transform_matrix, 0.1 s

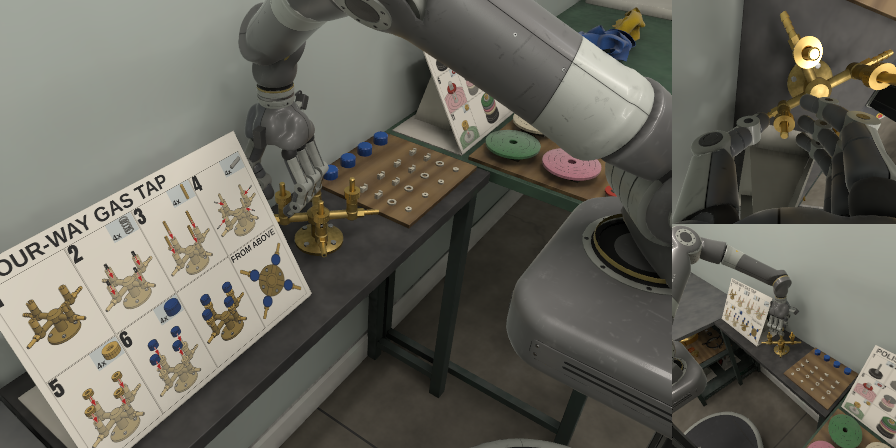R 633 25 113, -2 2 -100, -98 -21 2, 38, tips 0 -32 176, 30 29 178, 0 29 178, -30 30 178. Base. Camera 8 666 727, 49 -62 -61, -79 -62 0
matrix: 0.208 -0.978 -0.022 0.633 -0.978 -0.208 0.025 0.025 -0.029 0.016 -0.999 0.113; gripper: 0.038; thumb: 0.000 -0.032 0.176; index: 0.030 0.029 0.178; middle: 0.000 0.029 0.178; ring: -0.030 0.030 0.178
base: 0.000 0.000 0.000

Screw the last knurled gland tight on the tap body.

matrix: 0.541 -0.841 -0.007 0.632 -0.841 -0.541 0.001 0.024 -0.005 0.005 -1.000 0.113; middle: 0.000 0.030 0.178; ring: -0.030 0.029 0.178
